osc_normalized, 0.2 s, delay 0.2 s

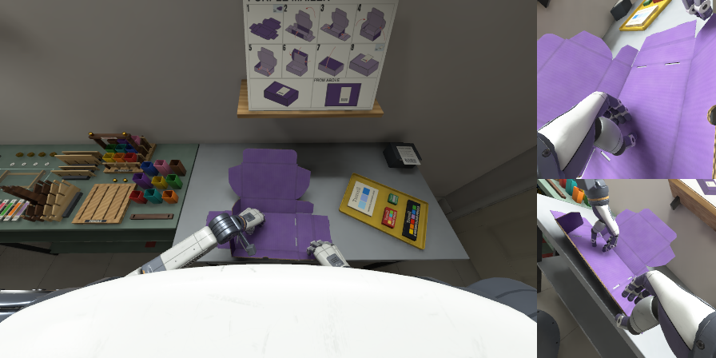R 219 -161 870, 12 12 -99, 90 40 16, 33, tips 15 23 125, 21 71 125, 4 71 125, -12 71 122, -28 74 109. L 348 51 816, 0 0 -100, -71 70 0, 24, tips 15 -28 123, 21 -66 124, 4 -68 124, -12 -71 122, -28 -74 109. Base. Head 0 57. Camera 117 -1 1547, 54 0 -84, 0 -100 0

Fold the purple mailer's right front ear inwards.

[0.083, 0.015, -0.109, -0.007, -0.034, 0.006, 0.30, 0.000, 0.000, 0.000, 0.000, 0.000, 0.000, 0.000, 0.000, 0.000, 0.000, 0.000, 0.000, 0.000, 0.000, 0.000, 0.000, 0.000, 0.000, 0.000, 0.000, 0.000, 0.37, 0.000, 0.006, 0.001, 0.000, -0.006, 0.000, 0.000, 0.000, 0.000, 0.000, 0.000, 0.000, 0.000, 0.000, 0.000, 0.000, 0.000, 0.000, 0.000, 0.000]
